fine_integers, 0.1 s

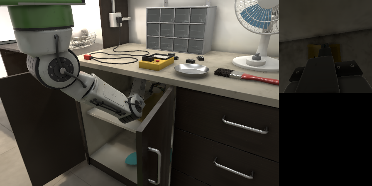R 1085 41 524, 73 3 -68, 4 -100 0, 2. Camera 49 -480 1018, 75 52 -41, 56 -83 -2
108478,4057,52445,-28646,-544,-12463,205

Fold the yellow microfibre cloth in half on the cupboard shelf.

108554,3694,52397,-28643,-550,-12471,0
